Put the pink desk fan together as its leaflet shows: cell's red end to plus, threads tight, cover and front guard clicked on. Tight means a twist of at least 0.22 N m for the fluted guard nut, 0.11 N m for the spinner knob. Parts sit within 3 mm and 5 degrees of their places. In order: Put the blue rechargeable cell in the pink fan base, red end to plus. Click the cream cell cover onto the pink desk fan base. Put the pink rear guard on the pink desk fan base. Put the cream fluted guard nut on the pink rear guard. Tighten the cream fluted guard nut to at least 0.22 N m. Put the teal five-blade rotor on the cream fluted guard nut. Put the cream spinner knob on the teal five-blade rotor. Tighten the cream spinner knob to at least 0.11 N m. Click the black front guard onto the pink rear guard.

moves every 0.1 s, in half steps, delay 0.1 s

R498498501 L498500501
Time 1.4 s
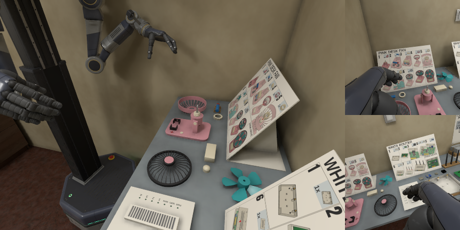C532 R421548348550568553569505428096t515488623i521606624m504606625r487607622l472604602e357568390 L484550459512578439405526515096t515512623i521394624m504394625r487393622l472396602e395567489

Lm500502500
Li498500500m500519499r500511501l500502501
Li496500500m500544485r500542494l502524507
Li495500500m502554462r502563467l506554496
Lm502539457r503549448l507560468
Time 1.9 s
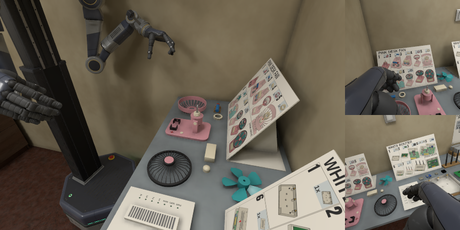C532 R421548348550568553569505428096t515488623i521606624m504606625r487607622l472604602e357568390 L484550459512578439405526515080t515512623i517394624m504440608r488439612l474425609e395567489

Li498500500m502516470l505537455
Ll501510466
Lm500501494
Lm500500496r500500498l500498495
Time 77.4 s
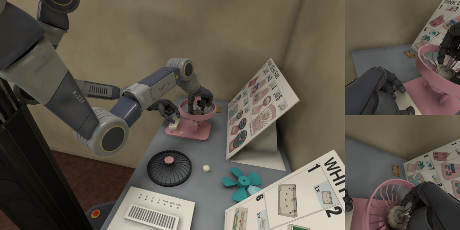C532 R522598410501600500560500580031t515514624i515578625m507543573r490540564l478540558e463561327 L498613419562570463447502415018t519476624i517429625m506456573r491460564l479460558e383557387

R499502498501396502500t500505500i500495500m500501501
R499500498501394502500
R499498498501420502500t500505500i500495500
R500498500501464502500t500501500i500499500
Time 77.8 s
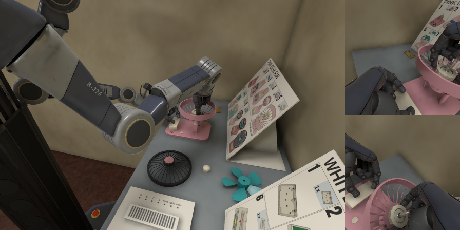C532 R522598410501600500487500599026t515518624i515574625m507544575r490540566l478539559e477553329 L498613419562570463447502415018t519476624i517429625m506456573r491460564l479460558e383557387

Rt500506499i501493499m500500498r500500499
Rt500513498i501488498m500500497r500500497l501500497
Rt501517497i502484497m500500497
R499500498500528500500m500500497r500500497
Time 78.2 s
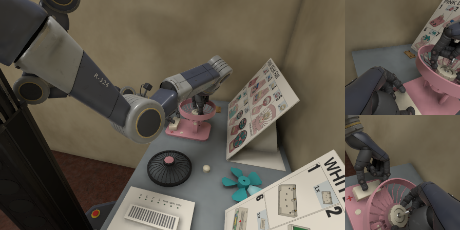C532 R521598410500600500479500598023t515520624i515572625m507544572r490540564l479539558e478553330 L498613419562570463447502415018t519476624i517429625m506456573r491460564l479460558e383557387

R500500500498572501500t502518496i502483496m500500497r500500497l501500498
R498500501500600500500m500500497r500500497l500500498e429544481
R498500501502606499500m500500497r500500497l500500498e415536504
R500498500500606500500m500500497r500500497l500500498e414522528
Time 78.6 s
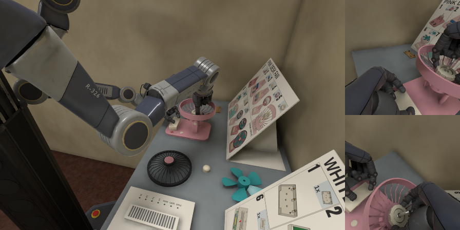C532 R521598410500600500534500594022t514520624i515572625m507544568r490540561l479540555e464561327 L498613419562570463447502415018t519476624i517429625m506456573r491460564l479460558e383557387

R501500502500608500500e421506547
R500500500499608498500m500500497r500501498l500501498e438494553
R500500500499604498500
R500500500497604499500
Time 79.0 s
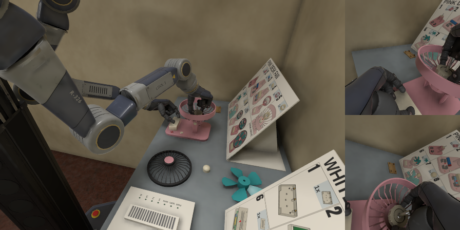C532 R522598409499600501591500541022t514520624i515571625m507544565r490540558l479540552e451560337 L498613419562570463447502415018t519476624i517429625m506456573r491460564l479460558e383557387

R500500500497606499500m500501498r500501499l500501499
R501498502499592498500t502511498i501490498m500501499
R501498502499550498500t500502500i500498500m500500501r500499500l500500501
Rt500499500i500501500r500499501l500499501
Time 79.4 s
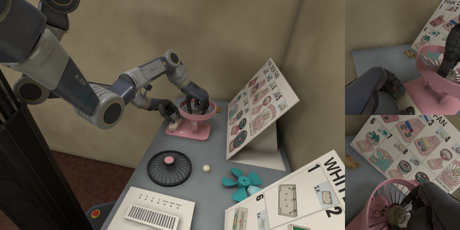C532 R521598409500600501597500474024t514519624i515571625m507545563r490541557l478541551e453552350 L498613419562570463447502415018t519476624i517429625m506456573r491460564l479460558e383557387

R500498500498502501500t501498500i500503500
R500500500498484501500t501497500i500504500
R501500502498440501500t501497500i500505500m500499501r500500501l501500501
R500502500500406500500t501498500m500499505r500500503l501499504
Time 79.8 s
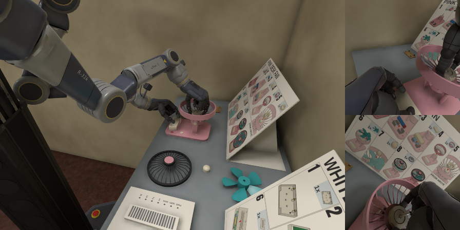C532 R522598410500600500598500482029t514516624i515575625m507544564r490540558l478540552e452555346 L498613419562570463447502415018t519476624i517429625m506456573r491460564l479460558e383557387

R499500498500396500500m500497505r500499504
R499500498500394500500i500501500m500500509l500500502e518528435
R501500502500392500500m500501507r500500502l500500502e547516435
R499502503501392502500m500501505r500500502l500499502e568504443
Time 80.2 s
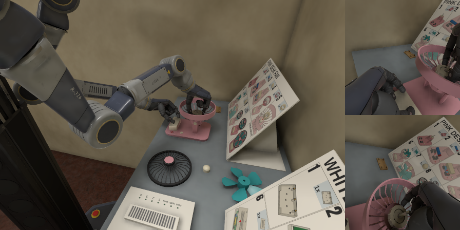C532 R522598409500600499582500557030t515515624i515578625m507542572r491539562l479540556e456561331 L498613419562570463447502415018t519476624i517429625m506456573r491460564l479460558e383557387

R497502499501396502500m500501502r500500502l500499503e575490458
R499502498501398502500t501505500i500496500m500501500r499501503
R501502497501396502500i500495500
R499500498501400502500t500505500i500495500
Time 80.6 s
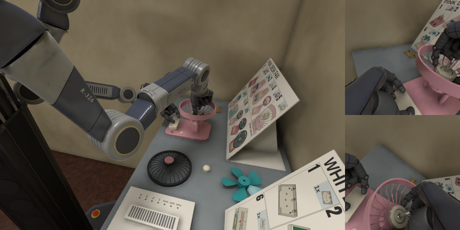C532 R521598410500600499517501599028t515517624i515576625m507544575r490540565l478539559e471557327 L498613419562570463447502415018t519476624i517429625m506456573r491460564l479460558e383557387

R500496500501436502500t500504500i500496500
R502498499501476502500i500496499m500500499
R499500498t500511498i501490498m500500497r500500498l501501498
Rt501515497i502487497r500500497
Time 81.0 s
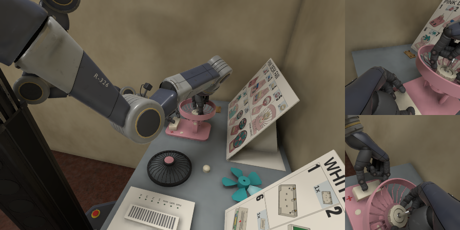C532 R521598410500600500478500598025t515519625i515573625m507544574r490541566l478539559e478552330 L498613419562570463447502415019t519476624i517429625m506456573r491460564l479460558e383557387

R499500498500508500500t500506499i501494499m500500497l501501497
R500500500498546501500m500500497r500500497
R498500501498588501500m500500497r500500497l500500498
R497498502500604500500t502507499i500493499m500500497l500500498e422544485
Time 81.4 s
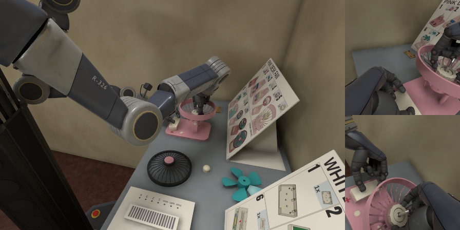C532 R522598410499600499502501600024t514520624i516573625m507544570r490541562l479540556e471557327 L498613419561570463447502415019t519476624i517429625m506456573r491460564l479460558e383557387

R498498501502606499500t503510499i501491499m500500497r500500497l500500498e413532512
R500498500502608499500t504512498i501489498m500500497l500501498e413516535
R500498500499610498500t504514497i501488497m500500497r500501497l500501498e425500549
R498500501499606498500t504516497i501487497m500500497l500501498
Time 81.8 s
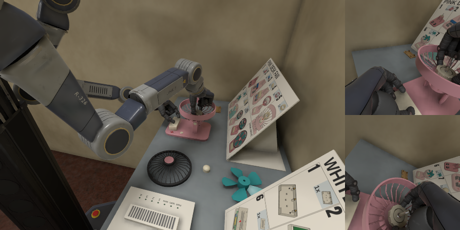C532 R522598409499600501573500568023t514520624i515572625m507544566r490541559l478540553e454561333 L498613419561570463447502415018t519476624i517429625m506456573r491460564l479460558e383557387

R499500503499602498500t504517497i502486497r500501498l500501498
R501498502499604498500m500501498r500501498e494464570
R499498503499608498500t504515497i502488497r500501499
R499498503499578498500t501507499i500495499m499500500
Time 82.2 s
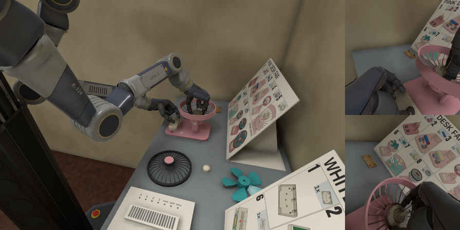C532 R521598409499600501600501496023t514519624i515571625m507545563r490542556l478542551e452554347 L498613419562570463447502415018t519476624i517429625m506456573r491460564l479460558e383557387

R502496503499532498500t500500499i499501500m500499501r500499501l500500501
R502496503500508500500t501498500i500502500
R501498502500500500500t501498500i500503500
R500500500500468500500t501497500i500504500
